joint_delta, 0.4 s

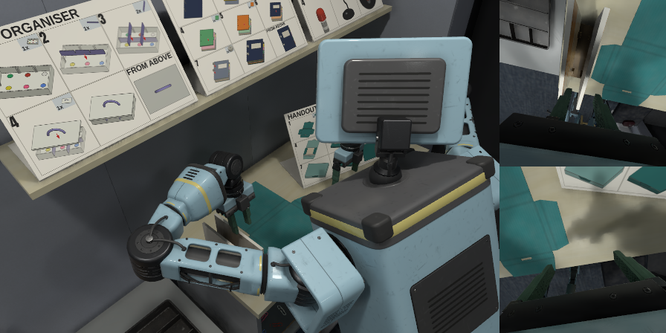R joints 134 49 -112 120 99 -75 53, 430 -209 144, -2 6 -100, 24 -97 -6, 110. L joints 129 56 -94 121 110 -94 80, 388 233 204, -18 -4 -98, 24 -97 -1, 40. Torso joints 416. Base. Camera -321 571 1063, 68 -37 -63, -52 -85 -6

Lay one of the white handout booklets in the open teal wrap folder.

R499500500498500500499500 L500499500499500500500500 B505496497
